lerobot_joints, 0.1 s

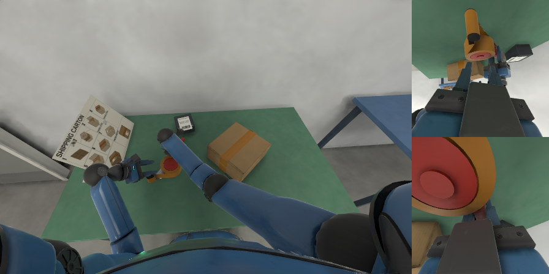R joints -38 38 55 -8 -84 -114, 575 138 65, 21 -1 -98, 45 89 9, 26. L joints 26 -6 128 45 -105 95, 437 219 174, 43 -55 -72, 90 31 30, 40. Torso joints 680. Base. Camera 105 -5 818, 61 -5 -79, -7 -100 0
{"right_j1.pos": -38.4, "right_j2.pos": 38.0, "right_j3.pos": 55.5, "right_j4.pos": -8.0, "right_j5.pos": -84.3, "right_j6.pos": -114.2, "right_grip.pos": 28, "left_j1.pos": 25.5, "left_j2.pos": -5.8, "left_j3.pos": 127.5, "left_j4.pos": 44.5, "left_j5.pos": -104.6, "left_j6.pos": 95.3, "left_grip.pos": 42, "t1.pos": 680.1, "forward.pos": 0.0, "left.pos": 0.0, "turn_left.pos": 0.0}

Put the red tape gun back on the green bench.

{"right_j1.pos": -39.2, "right_j2.pos": 37.0, "right_j3.pos": 57.7, "right_j4.pos": -7.6, "right_j5.pos": -83.9, "right_j6.pos": -134.8, "right_grip.pos": 0, "left_j1.pos": 25.6, "left_j2.pos": -5.8, "left_j3.pos": 127.5, "left_j4.pos": 44.5, "left_j5.pos": -104.5, "left_j6.pos": 95.3, "left_grip.pos": 42, "t1.pos": 680.3, "forward.pos": -0.1, "left.pos": 0.0, "turn_left.pos": 0.0}
